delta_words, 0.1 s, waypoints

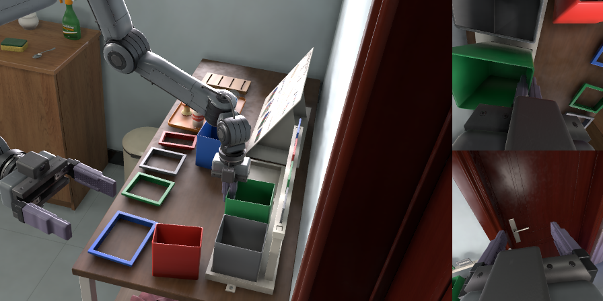R -162 511 529, 90 4 -43, -44 0 -90, 94. L 86 889 996, 4 100 -7, -97 5 22, 7. Base. Camera 1797, 5 59 80, 100 -9 0

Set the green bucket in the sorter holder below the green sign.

R down 1 L left 1 down 10 near 1 tipaway 0 close 7 B500500500
